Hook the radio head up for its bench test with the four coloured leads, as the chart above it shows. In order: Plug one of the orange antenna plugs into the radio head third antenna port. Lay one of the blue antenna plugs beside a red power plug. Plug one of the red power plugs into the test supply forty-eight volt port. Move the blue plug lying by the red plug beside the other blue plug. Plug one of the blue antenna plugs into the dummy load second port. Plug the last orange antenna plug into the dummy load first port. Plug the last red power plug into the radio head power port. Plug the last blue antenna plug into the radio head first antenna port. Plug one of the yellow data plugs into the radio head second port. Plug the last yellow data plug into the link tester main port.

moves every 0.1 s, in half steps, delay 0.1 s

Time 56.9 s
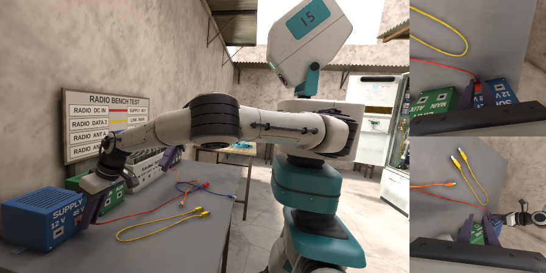C508 R462563441470570435484429431026e541536527 L421592387464593510473500404018e504507339

L492502491503494500500
L492502494506494499500
L493502497
L493500499
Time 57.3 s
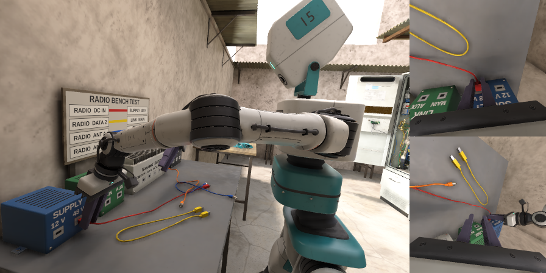C508 R462563441470570435484429431026e541536527 L421592387464593512474503403018e504508338

L494500501
L493500502499496502500
L493498502496498502500
L493498502495500503500
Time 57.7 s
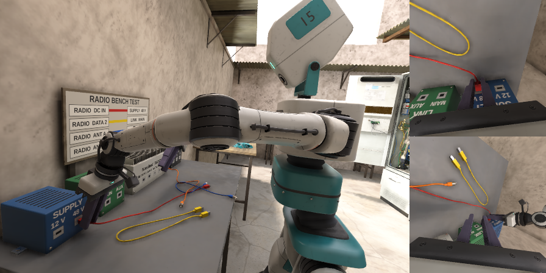C508 R462563441470570435484429431026e541536527 L421592387464593510476501403018e503507339

L493498499
L491498498
L491496498
L491494498
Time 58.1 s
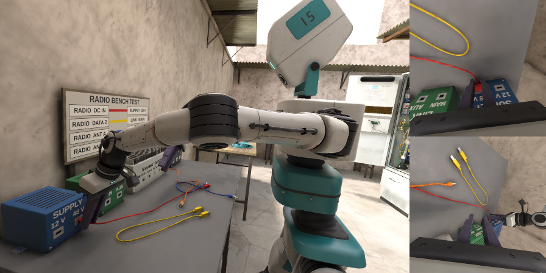C508 R462563441470570435484429431026e541536527 L421592387464593509475500403018e503507340

L490492497
L490490497
L491488495
L488486496
